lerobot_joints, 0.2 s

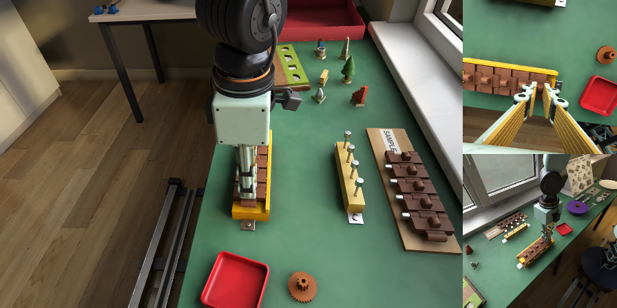R joints -14 49 120 4 11 -132, 660 163 68, -1 1 -100, -62 -79 0, 15. Torso joints 250. Base. Camera 467 -161 527, 32 64 -70, 85 -52 -8
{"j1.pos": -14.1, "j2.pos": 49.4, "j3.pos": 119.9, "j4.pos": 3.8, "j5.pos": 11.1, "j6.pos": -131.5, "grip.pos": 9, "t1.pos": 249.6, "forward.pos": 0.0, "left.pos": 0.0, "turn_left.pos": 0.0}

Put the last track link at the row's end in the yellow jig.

{"j1.pos": -14.1, "j2.pos": 49.5, "j3.pos": 120.0, "j4.pos": 3.6, "j5.pos": 10.9, "j6.pos": -131.4, "grip.pos": 17, "t1.pos": 249.5, "forward.pos": 0.0, "left.pos": 0.0, "turn_left.pos": 0.0}
